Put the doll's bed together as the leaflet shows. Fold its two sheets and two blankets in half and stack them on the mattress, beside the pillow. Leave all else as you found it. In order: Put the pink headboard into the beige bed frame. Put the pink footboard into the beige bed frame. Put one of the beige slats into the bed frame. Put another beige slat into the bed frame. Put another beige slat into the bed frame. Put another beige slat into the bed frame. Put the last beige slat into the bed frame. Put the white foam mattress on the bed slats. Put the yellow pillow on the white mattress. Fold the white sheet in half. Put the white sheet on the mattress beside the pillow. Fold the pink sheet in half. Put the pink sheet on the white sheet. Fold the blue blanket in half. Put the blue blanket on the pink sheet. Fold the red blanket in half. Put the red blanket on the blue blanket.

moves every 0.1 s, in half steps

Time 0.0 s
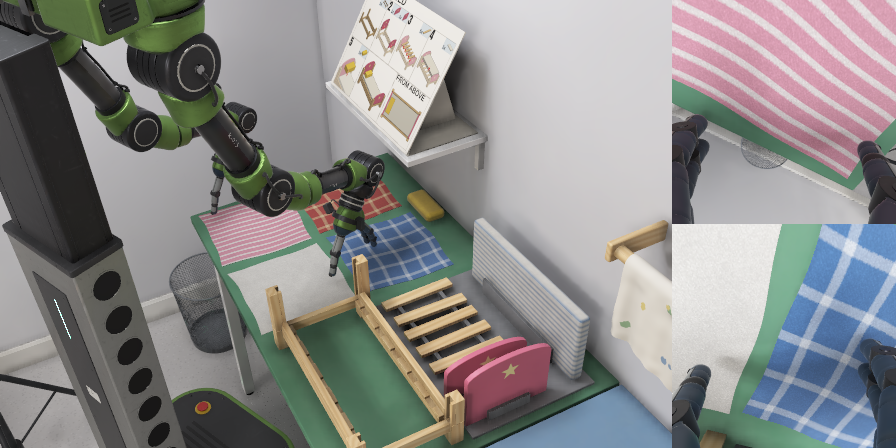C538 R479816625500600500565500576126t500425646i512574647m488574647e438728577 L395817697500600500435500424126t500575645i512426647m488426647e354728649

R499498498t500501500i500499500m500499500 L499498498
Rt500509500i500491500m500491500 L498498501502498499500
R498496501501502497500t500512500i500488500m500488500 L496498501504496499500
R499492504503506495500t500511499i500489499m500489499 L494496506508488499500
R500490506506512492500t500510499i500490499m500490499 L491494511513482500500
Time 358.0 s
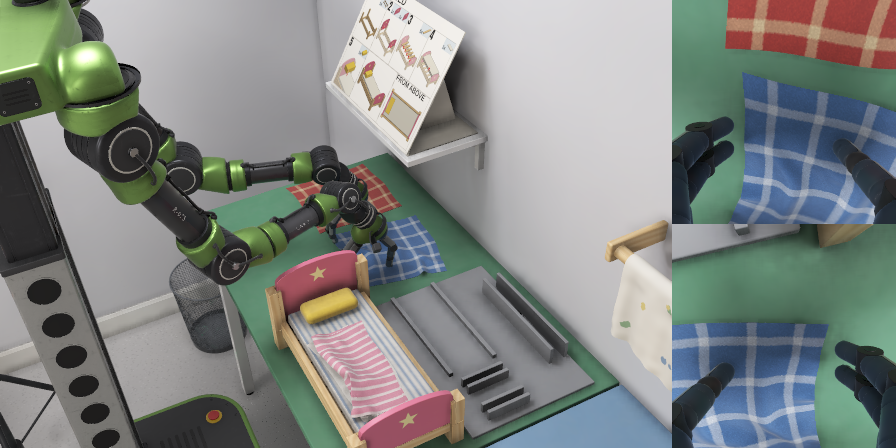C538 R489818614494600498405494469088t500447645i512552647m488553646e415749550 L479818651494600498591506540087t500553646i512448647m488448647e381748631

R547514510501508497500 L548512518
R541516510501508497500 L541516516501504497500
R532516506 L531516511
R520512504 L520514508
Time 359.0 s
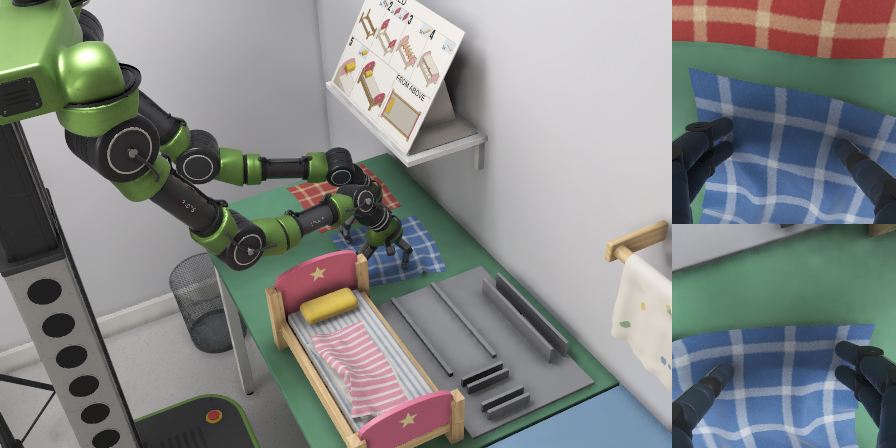C538 R499822616496600498404495474088t500447645i512552647m488553646e422744556 L488822654495600499592505538087t500553646i512448647m488448647e392742633

R500504500 L498504501
R500508500499500498500 L500508500
R499510498 L500510500499500498500
R499510498501500497500 L500508500
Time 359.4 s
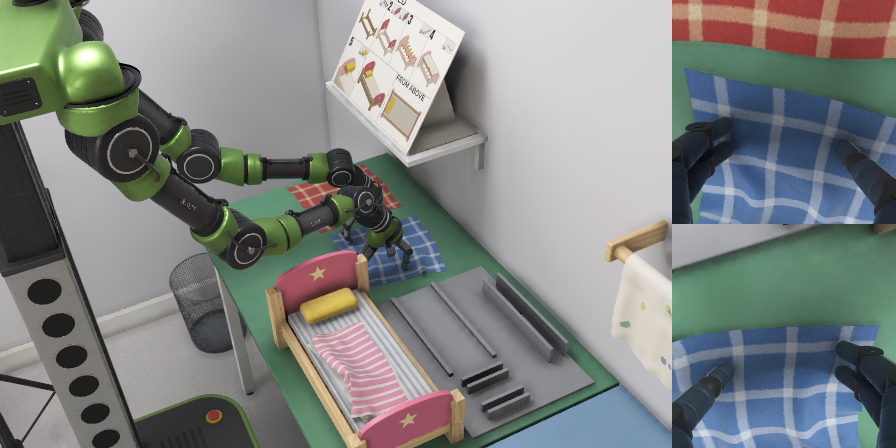C538 R499823616496600498403496474088t500447645i512552647m488553646e423744556 L489823654496600499592504538086t500552646i512448647m488448647e393742634

L497508499t500502500
hold
R497506499 L497506499
R497504499 L497504499t500503500
Rt500498500
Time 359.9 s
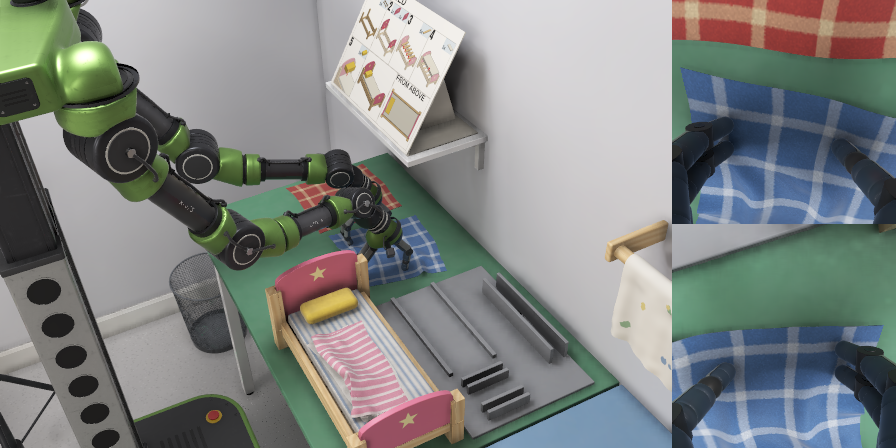C538 R499823616498600499403498474088t500448645i512552647m488553646e422744556 L489823654497600499593503538086t500551646i512448647m488448647e392742634

Lt500504500
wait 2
Rt500509500i500492500m500491500 Lt500493500i500507500m500508500
Rt500513500i500488500m500487500 Lt500489500i500511500m500511500
Ri500488500m500488500 Lt500489500i500511500m500511500
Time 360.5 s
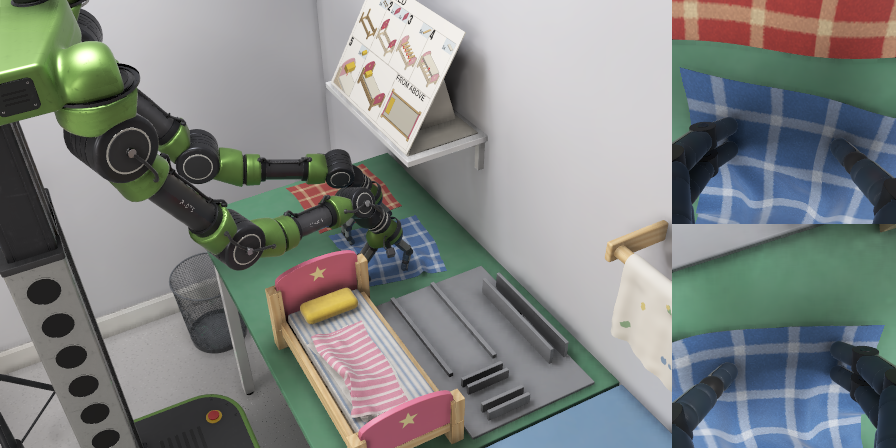C538 R500823617498600499403498474077t500452645i512546647m488545646e422744556 L489823655497600499593503538078t500549646i512454647m488454647e393742634

Rt500513500i500488500m500488500 Lt500501500i500511500m500512500
Rt500513500i500488500m500488500 Li500512500m500512500
Rt500512500i500494500m500495500 Lt500496500i500501500m500501500
Rt500505500i500495500m500495500 Lt500484499i500506499m500505499
